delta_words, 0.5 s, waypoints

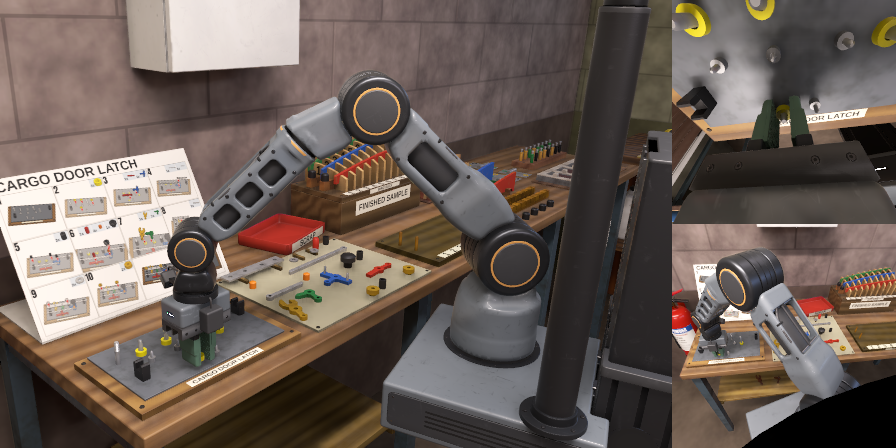R -207 531 873, 0 100 0, 65 0 76, 16. Base. Camera 562, 1 33 94, 100 -3 0

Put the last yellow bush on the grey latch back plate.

R down 8 open 15 B500500500
